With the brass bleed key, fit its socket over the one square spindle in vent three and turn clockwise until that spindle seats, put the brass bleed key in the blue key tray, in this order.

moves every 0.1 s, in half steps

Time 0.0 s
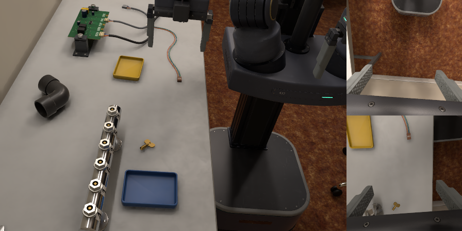C544 R513609421500600500600500498110e545525488 L593594380500600500600500498110e650533434

R502498501500500500460 L502498501
R500500498495506503460
R498500492488514511460
R493506477481522517460
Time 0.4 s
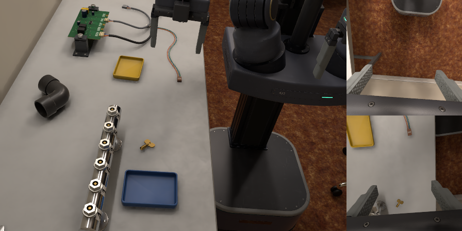C544 R512610419495600495599505490086e546525489 L593594380500600500600500498110e650533434

R485514454473528518460
R477528429466534520465
R470540408462538523500
R470548406461536519500
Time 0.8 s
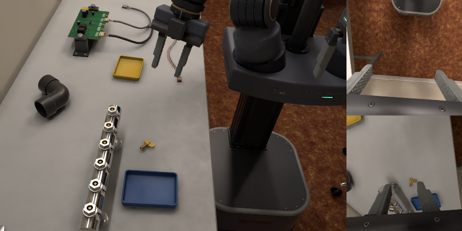C544 R506617402476594475592514463044e543525485 L593594380500600500600500498110e650533434

R475548418464530514500
R479546429468524512500
R484544440470520511500
R489544453471518509500
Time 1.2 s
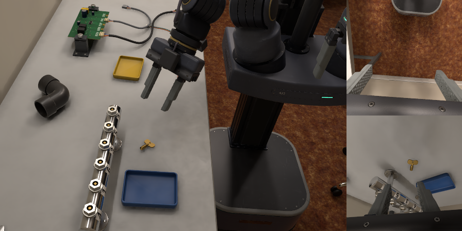C544 R501628388462583460583510445044e536527472 L593594380500600500600500498110e650533434

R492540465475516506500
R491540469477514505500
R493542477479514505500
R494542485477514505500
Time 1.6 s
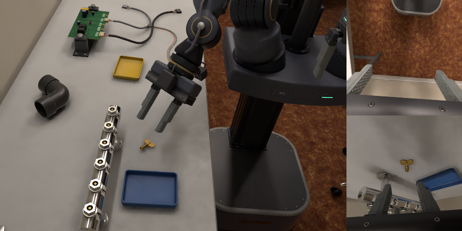C544 R499636382456576452577505436044e531531460 L593594380500600500600500498110e650533434

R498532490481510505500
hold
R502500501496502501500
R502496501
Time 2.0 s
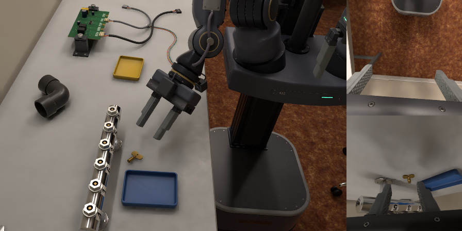C544 R499640381452571448573500432044e527534456 L593594380500600500600500498110e650533434

hold
hold
R490498484500496500500
R479500464500494500500
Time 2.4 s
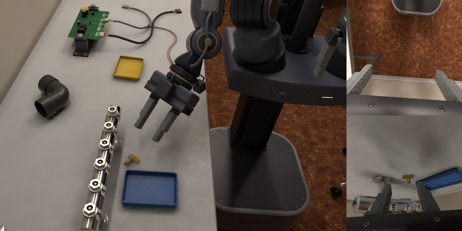C544 R497640378453571447575500433044e527535455 L593594380500600500600500498110e650533434

R473500455500494500500
R475498456500494500500
R486498475
R497496495500498500500
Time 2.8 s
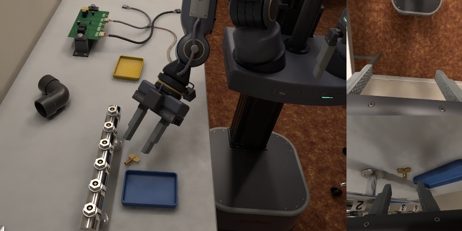C544 R493641371455571446577500436044e525537450 L593594380500600500600500498110e650533434

R502496501
hold
hold
hold
R503496503
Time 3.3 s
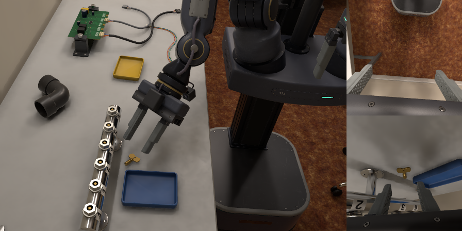C544 R493641371455571446577500436044e525537450 L593594380500600500600500498110e650533434

hold
R503496503
hold
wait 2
R502502500
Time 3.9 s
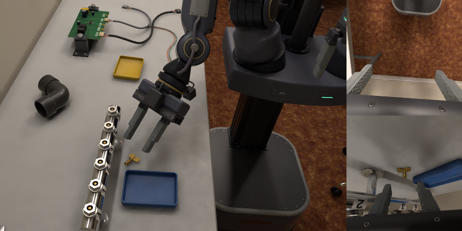C544 R493640371455571446577500436044e525537451 L593594380500600500600500498110e650533434

R500506498
R500508498
R500508498
R500508498498498500500
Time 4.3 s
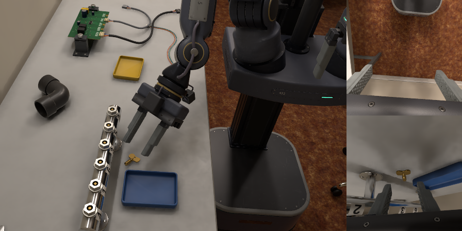C544 R493643370455571446577500436044e524538449 L593594380500600500600500498110e650533434

R497508497
R500508498
R501508498
R500508498
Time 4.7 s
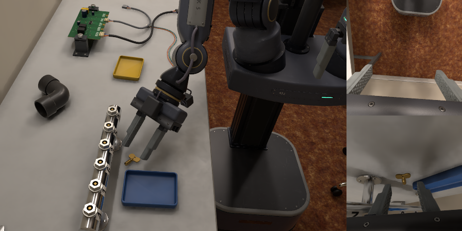C544 R492645369455571445577500437044e522540448 L593594380500600500600500498110e650533434

R500508498
R500508500
R502508501
R502506501
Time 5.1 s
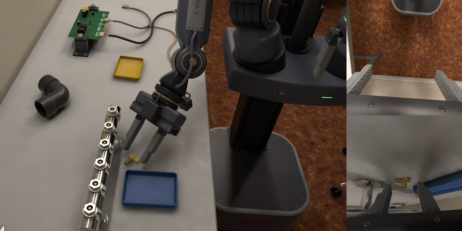C544 R492647369455571445577500437044e521541446 L593594380500600500600500498110e650533434

R502504501
R500504502
R500504502
R502502501
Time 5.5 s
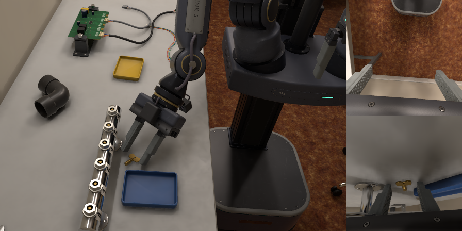C544 R492648369455571445577500437044e520542446 L593594380500600500600500498110e650533434

R502502501
R502502501
R502504501
R502498501
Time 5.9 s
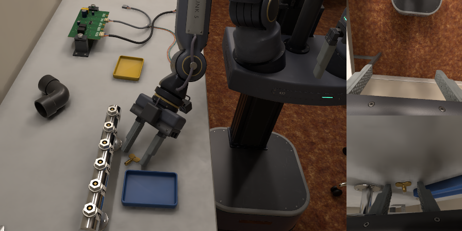C544 R492649369455570445577500437044e519543445 L593594380500600500600500498110e650533434

hold
hold
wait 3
R500498502500498500460
R500498502500498500460
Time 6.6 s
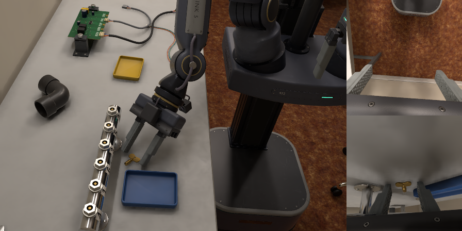C544 R492649369456571445578500437044e520543446 L593594380500600500600500498110e650533434

R500498502500500500460
R502498501500500500460
R504498501500500500500
hold
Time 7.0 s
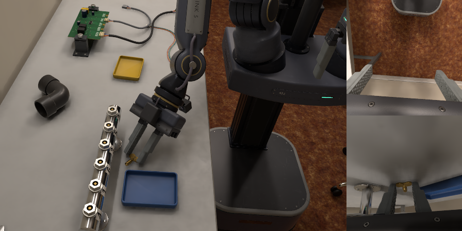C544 R492649369456571445578500437027e520543446 L593594380500600500600500498110e650533434

hold
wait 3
R505484503
R511468504503498503500
R513456503516488517500
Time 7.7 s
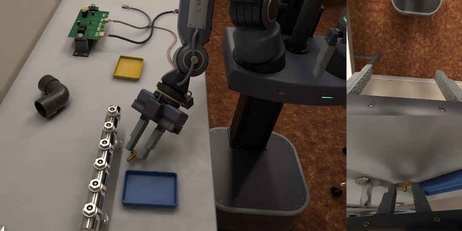C544 R493645369455571446579503439027e522541447 L593594380500600500600500498110e650533434

R509450504532478530500
R506448501541474536500
R502446500545472537500e546478495
R497444497550468538500
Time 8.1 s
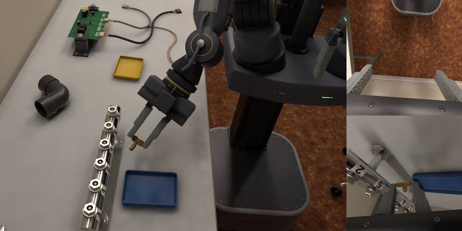C544 R494634369446573458584540462027e532534447 L593594380500600500600500498110e650533434

R495444495554466537500
R492446494560464535500
R487446489568462536500
R482446484574458536500
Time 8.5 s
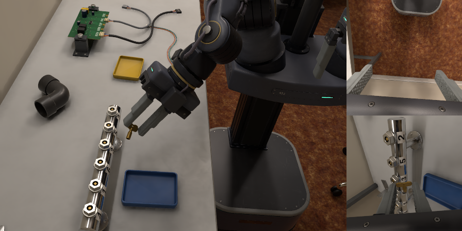C544 R492624367438573473576565502027e535534445 L593594380500600500600500498110e650533434

R477452483577456531500
R476462485578458525500
R474470486579460521500
R474480487578462517500
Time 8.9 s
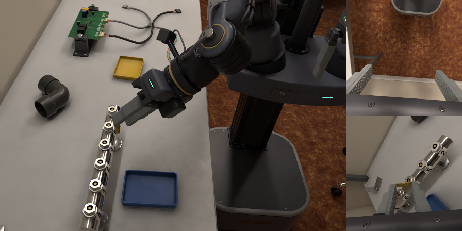C544 R486615363429570494553559560027e535538436 L593594380500600500600500498110e650533435

R477490489573464512500
R480498492565468507500
R483502498559474505500
R487508499552478504500
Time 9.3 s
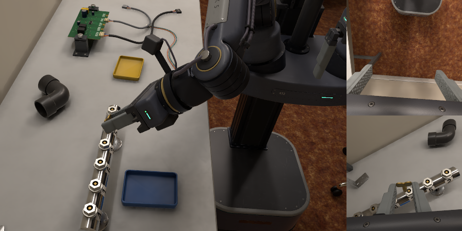C544 R482615361425565511533522592027e536545426 L593594380500600500600500498110e650533435

R490510500544482502500
R494508501531488499500
R499502502514494499500
hold
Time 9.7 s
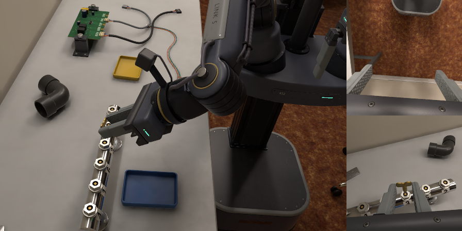C544 R480617361423561519524500597027e536549421 L593594380500600500600500498110e650533435

hold
hold
R502500501
R502504501
R500506502
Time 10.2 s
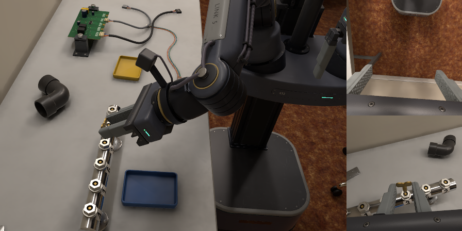C544 R480618361423562518524500597027e536549421 L593594380500600500600500498110e650533435

R500508502498502500500
R501508504
R503506503498502500500
R502506501
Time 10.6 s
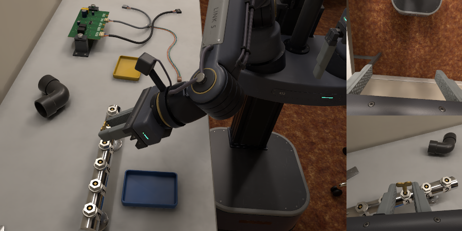C544 R480620361423562519525501597027e536550420 L593594380500600500600500498110e650533435

R502508501500502500500
R500508502
R500508502
R502506501
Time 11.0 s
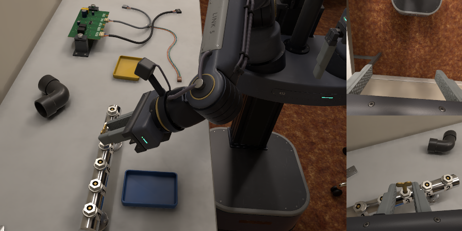C544 R480622361424562520526501597027e536551419 L593594380500600500600500498110e650533435

R502504501
R502504501
R502504501
R502504501
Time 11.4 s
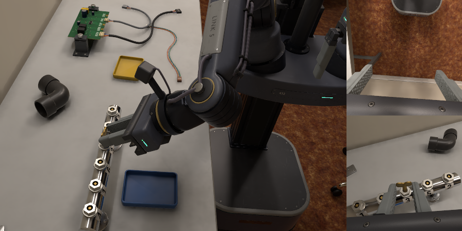C544 R480623361424562520526501597027e536552419 L593594380500600500600500498110e650533435

R502502501
R502502501498500500500
R502504501e493506497
hold
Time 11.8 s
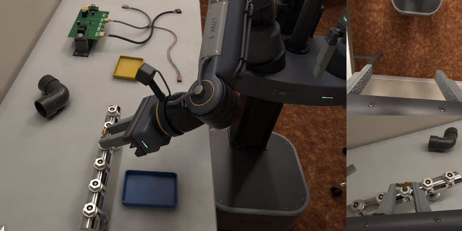C544 R480624361423561519526502597027e535552419 L593594380500600500600500498110e650533435

R502502501500500500500
R502498501
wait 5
R502498501500500500514
R502498501500500500510
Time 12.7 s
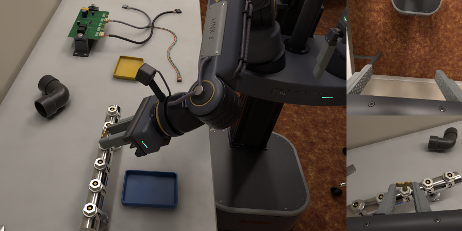C544 R480624361423561519526502597027e535552419 L593594380500600500600500498110e650533435

hold
hold
hold
hold
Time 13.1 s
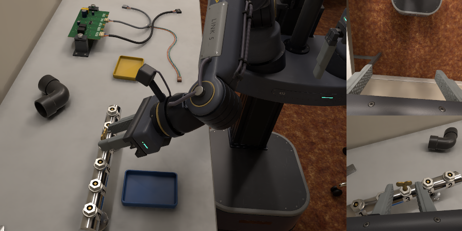C544 R480624360423561520526502597037e535552418 L593594380500600500600500498110e650533435

R501496504498500492500
R500496502494498475500
R499498502490498455500
R499498504486498438500
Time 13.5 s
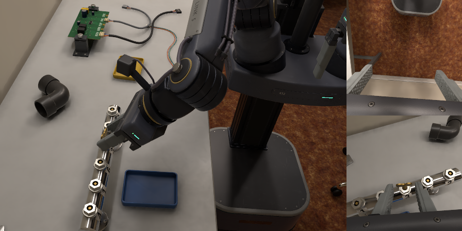C544 R479624361440579515525500597037e531551423 L593594380500600500600500498110e650533435

R499496504482498430500
R499494502481498428500
R499494502484498430500
R500496502486498440500
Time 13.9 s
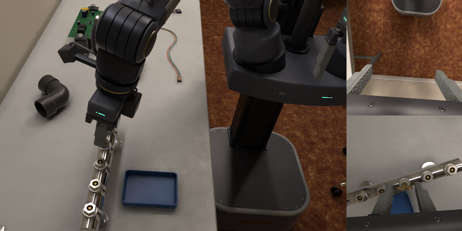C544 R479624361487599503524500597037e518554430 L593594380500600500600500498110e650533435

R500498502490498459463
R502498501495498481500
R503498503
hold
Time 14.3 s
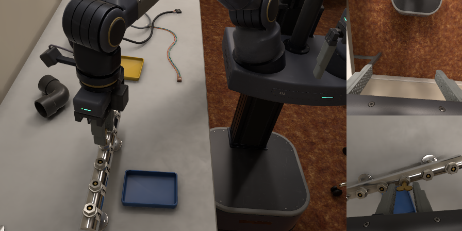C544 R479624361501600500523500597028e514558431 L593594380500600500600500498110e650533435

hold
hold
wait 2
R502498501500548502500
R502498501500594502500
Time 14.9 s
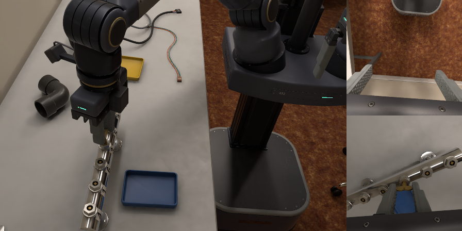C544 R479624361500600500535500594027e514558431 L593594380500600500600500498110e650533435

R502498501500612500500
R502498501500612500500
R502498501500612500500
R503498503500614500500
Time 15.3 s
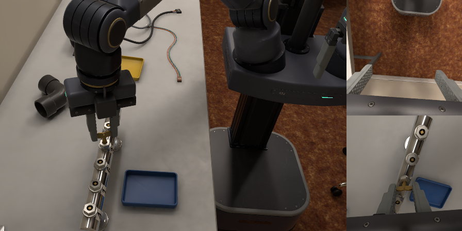C544 R479624361500600500596500526027e517556429 L593594380500600500600500498110e650533435

R503498503500612500500
R502498501500612500500
R502498501500614500500
R502498501500614500500
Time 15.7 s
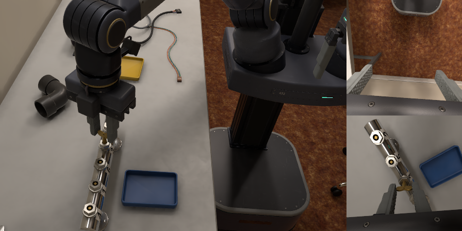C544 R479624361500600500585500447027e519555428 L593594380500600500600500498110e650533435

R502498501500614500500
R502498501500612500500e505502495
R502498501498614500500
R502498501498610500500
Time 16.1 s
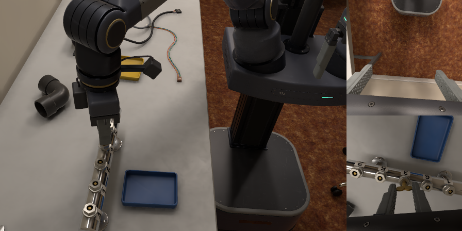C544 R479624361500600500518500402027e521555426 L593594380500600500600500498110e650533435

R502498501500586500500
R502498501500564500500
R502498501498538500500
R502498501498520500514
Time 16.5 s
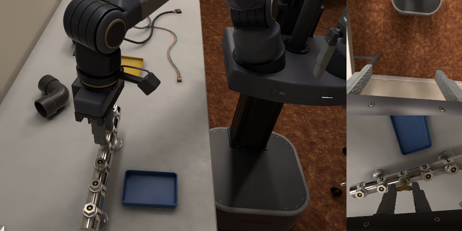C544 R479624361500600500477500403027e523554425 L593594380500600500600500498110e650533435

R502498501500510500510
hold
hold
hold
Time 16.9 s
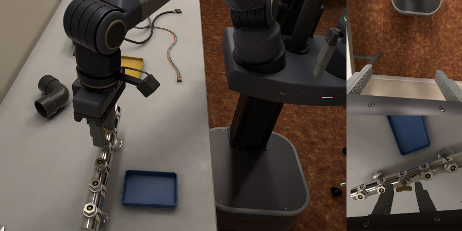C544 R479624361500600500474500404037e523555425 L593594380500600500600500498110e650533435

hold
R501496504498492500500
R502496501500454500500
R502496501500412500500
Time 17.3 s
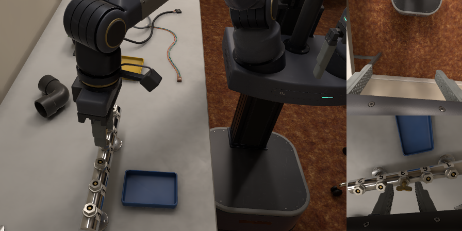C544 R479623361500600500496500400037e523554426 L593594380500600500600500498110e650533435

R500498502500392500500
R501498504500386500500
R503498503500386500500
R502498501500386500500
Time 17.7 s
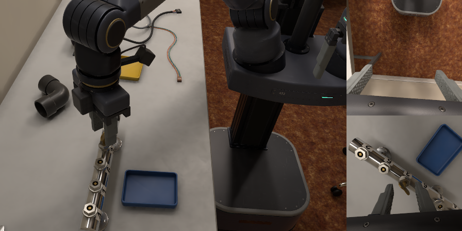C544 R479624361500600500572500431037e520555427 L593594380500600500600500498110e650533435

R502498501498386500500
R502498501498390500500
R502496501500390500500
R500498502500386502500
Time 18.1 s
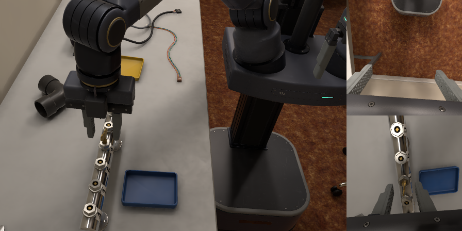C544 R479624361500600500600500506037e518556429 L593594380500600500600500498110e650533435

R500498502500386502500
R503496503500388500500
R503498503500388500500
R502498501500392500500
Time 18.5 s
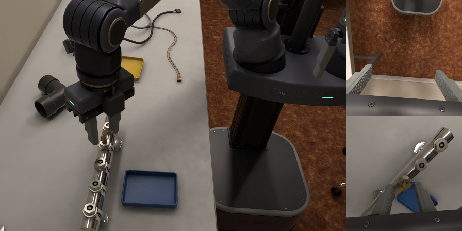C544 R479624361500600500562500578037e515557430 L593594380500600500600500498110e650533435

R502498501500414500500
R502498501500438500500
R503498503500462500500
R503498503498478500500
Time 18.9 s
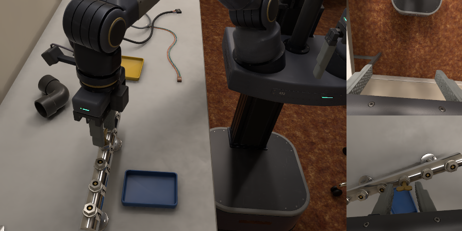C544 R479624361500600500526500597037e514558431 L593594380500600500600500498110e650533435

hold
R500496502500498500500
hold
R502498501500500500463
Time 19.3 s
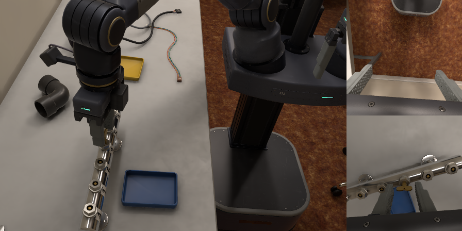C544 R479623361500600500523500597037e514558431 L593594380500600500600500498110e650533435

hold
hold
hold
hold
hold
